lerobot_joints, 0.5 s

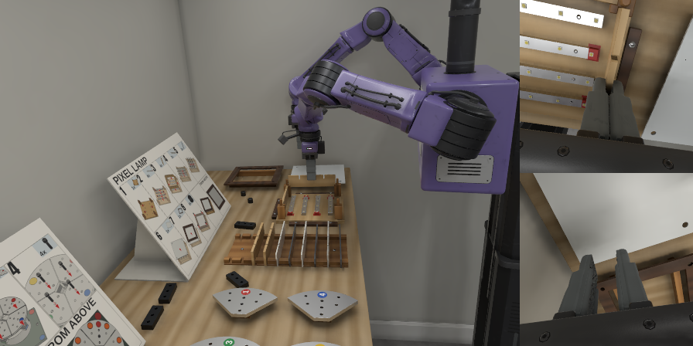R joints 143 19 0 94 -5 -58 18, 531 -341 131, 0 0 -100, 0 100 0, 23. L joints 110 -12 60 73 -36 -78 -75, 451 -131 84, 0 0 -100, 17 -99 0, 5. Torso joints 777. Base. Camera 169 1060 531, 34 -88 -33, -94 -33 -8
{"right_j1.pos": 143.4, "right_j2.pos": 19.2, "right_j3.pos": 0.4, "right_j4.pos": 94.1, "right_j5.pos": -5.1, "right_j6.pos": -57.8, "right_j7.pos": 17.5, "right_grip.pos": 25, "left_j1.pos": 110.4, "left_j2.pos": -12.4, "left_j3.pos": 60.1, "left_j4.pos": 73.0, "left_j5.pos": -36.3, "left_j6.pos": -77.8, "left_j7.pos": -75.2, "left_grip.pos": 6, "t1.pos": 776.9, "forward.pos": 0.0, "left.pos": 0.0, "turn_left.pos": 0.0}

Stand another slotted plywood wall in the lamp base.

{"right_j1.pos": 143.4, "right_j2.pos": 19.2, "right_j3.pos": 0.4, "right_j4.pos": 94.1, "right_j5.pos": -5.1, "right_j6.pos": -57.8, "right_j7.pos": 17.5, "right_grip.pos": 25, "left_j1.pos": 109.0, "left_j2.pos": -12.9, "left_j3.pos": 59.0, "left_j4.pos": 72.7, "left_j5.pos": -37.5, "left_j6.pos": -76.2, "left_j7.pos": -75.6, "left_grip.pos": 0, "t1.pos": 776.9, "forward.pos": 0.1, "left.pos": 0.0, "turn_left.pos": 0.0}
